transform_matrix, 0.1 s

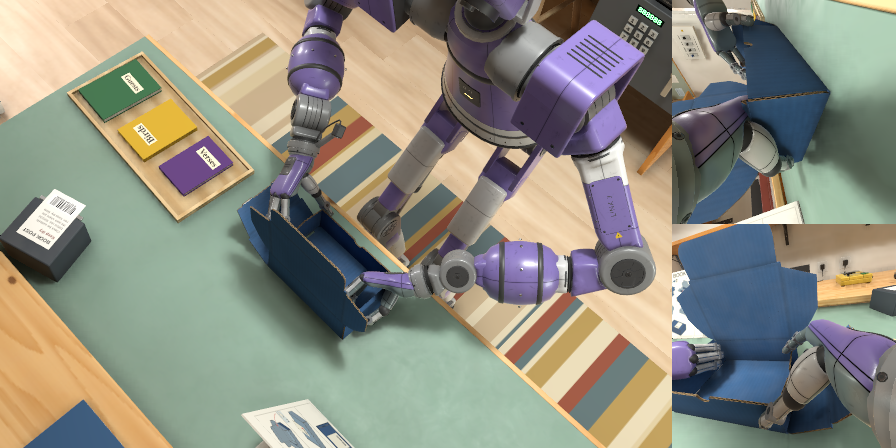R 380 -84 799, 18 70 -70, 98 -10 15, 96, tips 16 -11 123, 21 96 126, 12 109 123, -12 92 121. L 443 118 766, 83 7 -56, -10 99 -3, 13, tips 13 -33 124, 21 -62 125, 4 -61 125, -13 -59 121. Base. Camera 961 436 2167, -40 -30 -87, -70 71 7
right matrix: -0.034 0.983 0.179 0.380 0.712 -0.102 0.695 -0.084 0.702 0.151 -0.696 0.799; gripper: 0.096; thumb: 0.016 -0.011 0.123; index: 0.021 0.096 0.126; middle: 0.012 0.109 0.123; ring: -0.012 0.092 0.121
left matrix: -0.556 -0.102 0.825 0.443 -0.081 0.994 0.069 0.118 -0.827 -0.029 -0.561 0.766; gripper: 0.013; thumb: 0.013 -0.033 0.124; index: 0.021 -0.062 0.125; middle: 0.004 -0.061 0.125; ring: -0.013 -0.059 0.121
base: 0.000 0.000 0.000

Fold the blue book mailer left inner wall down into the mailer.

right matrix: 0.003 0.990 0.144 0.379 0.716 -0.103 0.691 -0.084 0.698 0.101 -0.709 0.789; gripper: 0.083; thumb: 0.015 -0.010 0.124; middle: 0.004 0.097 0.125
left matrix: -0.525 -0.100 0.845 0.445 -0.153 0.988 0.021 0.116 -0.837 -0.118 -0.534 0.772; gripper: 0.019; thumb: 0.014 -0.029 0.124; index: 0.021 -0.066 0.125; middle: 0.004 -0.066 0.125; ring: -0.013 -0.065 0.121
